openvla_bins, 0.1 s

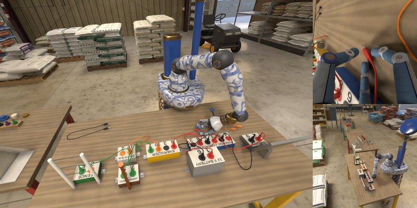R 279 160 912, -74 39 55, 62 71 33, 29, tips 0 -22 147, 20 11 146, -19 11 146. Base. Camera 714, -6 -80 -60

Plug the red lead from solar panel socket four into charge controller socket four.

127 130 130 128 128 128 51 128 128 128 128 128 128 128 128 128 128 128 128
